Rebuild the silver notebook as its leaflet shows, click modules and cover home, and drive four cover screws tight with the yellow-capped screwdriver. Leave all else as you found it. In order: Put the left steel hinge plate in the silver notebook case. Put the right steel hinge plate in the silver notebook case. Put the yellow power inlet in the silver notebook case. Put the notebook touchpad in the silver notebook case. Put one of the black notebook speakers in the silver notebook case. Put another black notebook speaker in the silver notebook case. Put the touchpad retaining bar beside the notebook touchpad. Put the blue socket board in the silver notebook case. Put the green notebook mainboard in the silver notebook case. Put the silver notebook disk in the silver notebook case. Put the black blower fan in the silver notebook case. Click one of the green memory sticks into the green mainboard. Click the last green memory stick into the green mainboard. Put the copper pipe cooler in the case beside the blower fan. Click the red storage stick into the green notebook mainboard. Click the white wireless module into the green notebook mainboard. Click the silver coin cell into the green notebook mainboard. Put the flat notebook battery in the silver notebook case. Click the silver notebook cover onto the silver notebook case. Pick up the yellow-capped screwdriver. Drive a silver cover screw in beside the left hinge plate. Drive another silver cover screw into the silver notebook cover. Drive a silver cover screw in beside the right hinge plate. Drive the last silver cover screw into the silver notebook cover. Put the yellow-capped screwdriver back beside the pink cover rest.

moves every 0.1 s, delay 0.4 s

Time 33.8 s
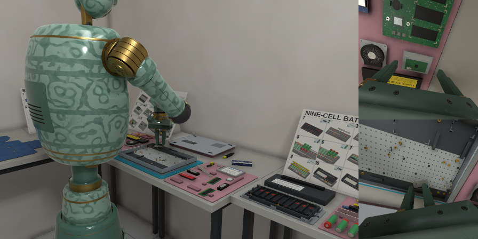C513 R474612608499600499409500540021e494555542 L413616659500600500429500571101e350526649

R499509505501501500500
hold
hold
hold
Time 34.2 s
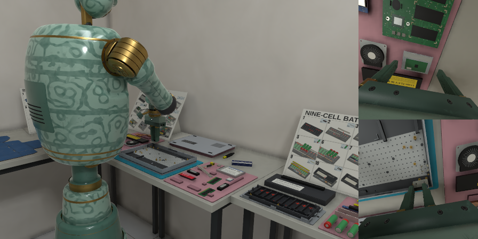C513 R468614621500600500428500570021e484551551 L413616659500600500429500571101e350526649

hold
hold
hold
hold
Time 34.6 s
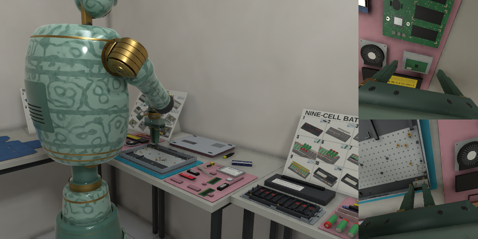C513 R468615622500600500429500570021e483551551 L413616659500600500429500571101e350526649

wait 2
R499504499500500501500
R498509499
R498509499500500501500
R499507499
R500506500
R500504500
R500502500
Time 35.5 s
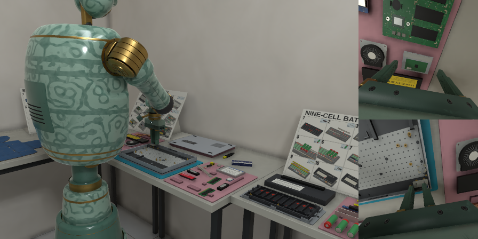C513 R468618621499600500429499570021e482551551 L413616659500600500429500571101e350526649

hold
hold
R500501499500500500510
R500501499500500500504
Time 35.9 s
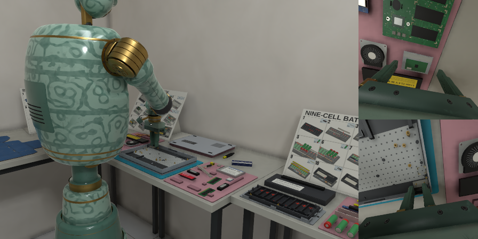C513 R468619622499600500429499570021e481551551 L413616659500600500429500571101e350526649

hold
hold
hold
hold
